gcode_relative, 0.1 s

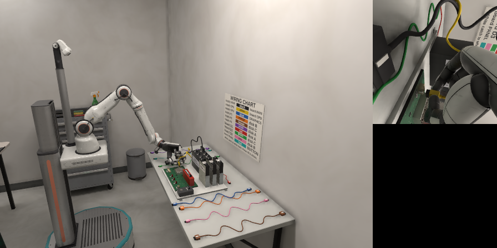R 665 -234 50, 1 -85 -53, 100 -1 5, 0, tips 25 52 154, 26 80 157, 9 64 89, -15 60 80, -31 60 72. Base. Camera 200 -1666 814, 33 90 -29, 94 -34 -1

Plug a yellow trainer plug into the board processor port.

G91 G1 X0.0 Y0.0 Z0.0 A0.0 B0.0 C0.0 S0.4
